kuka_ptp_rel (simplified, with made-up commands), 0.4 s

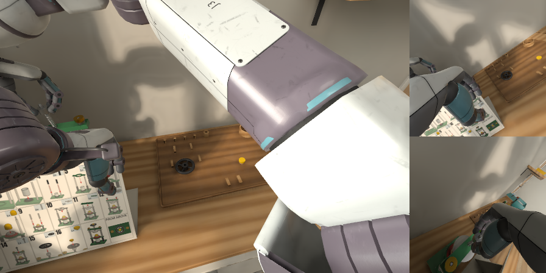R joints 139 15 -120 69 100 -106 144, 844 -131 343, 1 4 -100, -19 -98 -4, 21, tips 21 38 153, 34 79 155, 9 80 155. L joints 96 21 -66 132 54 -96 57, 500 -133 295, 0 0 -100, -76 65 0, 36, tips 22 -30 153, 33 -86 155, 9 -86 154. Torso joints 454. Base. Head -52 42. Camera 182 -66 639, 46 -59 -66, -79 -62 0

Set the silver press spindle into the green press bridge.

R: PTP_REL {A1 4.61, A2 9.46, A3 0.05, A4 19.04, A5 -16.92, A6 19.75, A7 -29.48}
R: GRIP(28.3)
R: SET_thumb({thumb_x 0.0, thumb_y -5.0, thumb_z 0.1})
R: SET_index({index_x -0.6, index_y 5.1, index_z 0.5})
R: SET_middle({middle_x -0.1, middle_y 5.5, middle_z 0.3})
L: PTP_REL {A1 0.08, A2 0.18, A3 0.22, A4 -0.14, A5 0.21, A6 0.15, A7 -0.26}
L: GRIP(35.5)
SET_torso({t1 -1.3})
